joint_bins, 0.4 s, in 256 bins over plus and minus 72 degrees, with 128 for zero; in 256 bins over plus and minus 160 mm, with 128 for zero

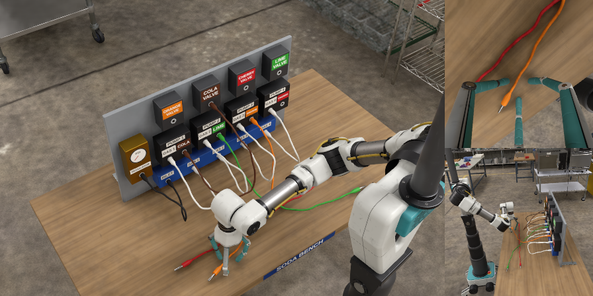R joints 47 5 -89 97 47 -92 -99, 394 150 13, 0 0 -100, -99 -17 0, 49, tips 0 -31 199, 27 15 200, -27 15 200. Torso joints 468. Base. Camera -272 755 1492, 51 -45 -73, -67 -74 -1

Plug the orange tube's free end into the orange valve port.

130 129 130 134 130 123 131 71 128 128 128 128 128 128 128 128 128 128 128 128 128
